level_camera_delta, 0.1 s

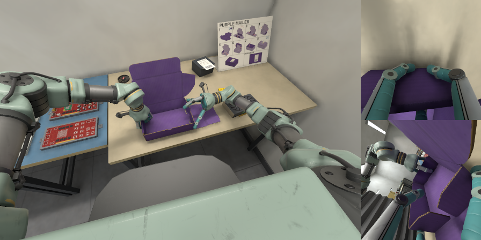R 28 530 443, -95 11 -28, 10 99 4, 128, tips 0 0 147, 91 51 134, -96 54 129. L -197 606 402, -4 99 11, -73 -11 67, 21, tips 0 23 146, 20 -11 149, -8 -3 142. Base. Head -13 55. Camera 627, 0 82 57, 100 0 0

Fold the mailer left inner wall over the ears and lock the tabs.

R498500500500500500484t500500500i489498507m500501500 L500502500500500500485t500497499i494498499m510504494 B500500500 E501500
